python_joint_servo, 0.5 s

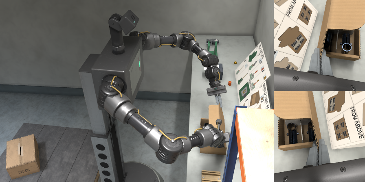R joints 72 34 -90 83 -40 7 34, 620 -108 157, 21 66 -72, 94 7 33, 2. L joints 68 44 -86 93 -38 0 38, 599 168 159, 30 -62 -72, -94 -7 -33, 2. Torso joints 893. Base. Camera 529 -1276 1394, -24 75 -62, 97 24 -7
right.servo_j([1.265, 0.590, -1.564, 1.446, -0.692, 0.116, 0.591])
right.gripper.move(0.002)
left.servo_j([1.195, 0.770, -1.497, 1.629, -0.666, -0.005, 0.669])
left.gripper.move(0.002)
torso.move(0.893)
base.move(0.000, 0.000, 0.000)

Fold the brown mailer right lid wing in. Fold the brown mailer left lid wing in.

right.servo_j([1.019, 0.697, -1.452, 1.768, -0.373, -0.398, 0.900])
right.gripper.move(0.000)
left.servo_j([0.930, 0.830, -1.407, 1.908, -0.301, -0.539, 0.917])
left.gripper.move(0.000)
